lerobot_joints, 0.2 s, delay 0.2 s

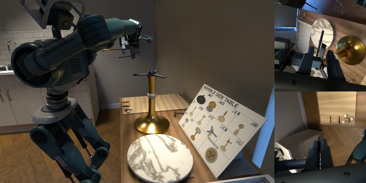R joints 112 17 -92 93 -48 54 53, 397 123 444, -12 68 -73, 23 -69 -68, 5. L joints 116 72 -83 125 132 -68 67, 341 147 478, 13 -70 -70, -11 69 -71, 26. Torso joints 403. Base. Camera 496 -785 559, -8 93 -35, 100 8 -4
{"right_j1.pos": 111.9, "right_j2.pos": 17.4, "right_j3.pos": -92.3, "right_j4.pos": 92.8, "right_j5.pos": -48.2, "right_j6.pos": 54.3, "right_j7.pos": 53.2, "right_grip.pos": 4, "left_j1.pos": 115.6, "left_j2.pos": 72.3, "left_j3.pos": -82.6, "left_j4.pos": 124.9, "left_j5.pos": 132.0, "left_j6.pos": -68.2, "left_j7.pos": 67.5, "left_grip.pos": 23, "t1.pos": 403.5, "forward.pos": 0.0, "left.pos": 0.0, "turn_left.pos": 0.0}

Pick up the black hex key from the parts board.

{"right_j1.pos": 104.7, "right_j2.pos": 17.2, "right_j3.pos": -85.2, "right_j4.pos": 88.8, "right_j5.pos": -54.8, "right_j6.pos": 60.5, "right_j7.pos": 16.1, "right_grip.pos": 0, "left_j1.pos": 116.1, "left_j2.pos": 72.9, "left_j3.pos": -81.9, "left_j4.pos": 124.2, "left_j5.pos": 133.1, "left_j6.pos": -69.8, "left_j7.pos": 67.1, "left_grip.pos": 23, "t1.pos": 403.4, "forward.pos": -0.1, "left.pos": 0.3, "turn_left.pos": 0.0}
